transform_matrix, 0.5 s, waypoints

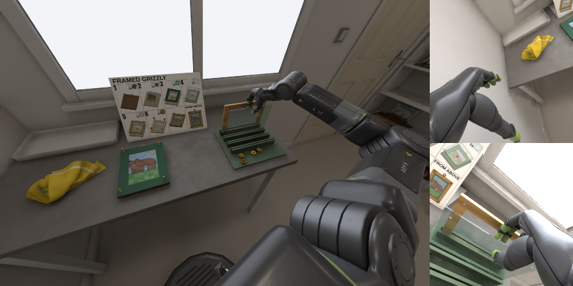R 469 -555 185, 20 -5 -98, 94 -26 20, 20, tips 15 29 124, 24 64 125, 6 64 125, -10 41 66, -21 39 59. L 297 406 349, 0 0 -100, -100 0 0, 96, tips 15 12 123, 21 -106 124, 4 -106 125, -13 -107 122, -28 -104 102. Base. Head -36 41. Camera 108 -50 539, 55 -45 -71, -59 -81 6
right matrix: 0.266 0.944 0.198 0.469 0.964 -0.260 -0.054 -0.555 0.001 0.205 -0.979 0.185; gripper: 0.020; thumb: 0.015 0.029 0.124; index: 0.024 0.064 0.125; middle: 0.006 0.064 0.125; ring: -0.010 0.041 0.066; little: -0.021 0.039 0.059
left matrix: 0.000 -1.000 0.001 0.297 -1.000 0.000 0.000 0.406 0.000 -0.001 -1.000 0.349; gripper: 0.096; thumb: 0.015 0.012 0.123; index: 0.021 -0.106 0.124; middle: 0.004 -0.106 0.125; ring: -0.013 -0.107 0.122; little: -0.028 -0.104 0.102
base: 0.000 0.000 0.000
head: -0.630 0.707

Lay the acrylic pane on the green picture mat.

right matrix: 0.266 0.943 0.198 0.469 0.964 -0.261 -0.053 -0.555 0.001 0.205 -0.979 0.185; gripper: 0.005; thumb: 0.015 0.036 0.124; index: 0.024 0.055 0.125; middle: 0.006 0.054 0.125; ring: -0.010 0.041 0.065; little: -0.021 0.039 0.060
left matrix: 0.000 -1.000 0.000 0.297 -1.000 0.000 -0.001 0.406 0.001 0.000 -1.000 0.349
